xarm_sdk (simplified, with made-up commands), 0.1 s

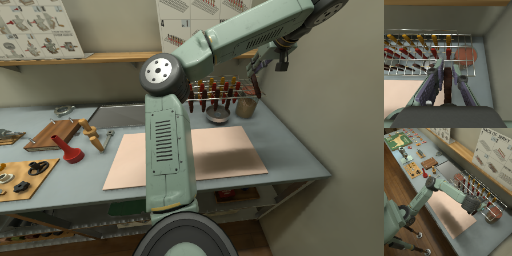R 736 -312 299, 63 0 -77, 0 -100 0, 19. Base. Head -6 43. Camera 238 -9 476, 73 -8 -68, -11 -99 0
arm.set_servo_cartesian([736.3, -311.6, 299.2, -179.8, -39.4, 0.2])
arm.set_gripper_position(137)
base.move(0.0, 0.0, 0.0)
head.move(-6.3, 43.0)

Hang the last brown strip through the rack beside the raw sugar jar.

arm.set_servo_cartesian([762.4, -312.5, 310.2, -180.2, -41.9, 0.4])
arm.set_gripper_position(75)
base.move(0.0, 0.1, 0.0)
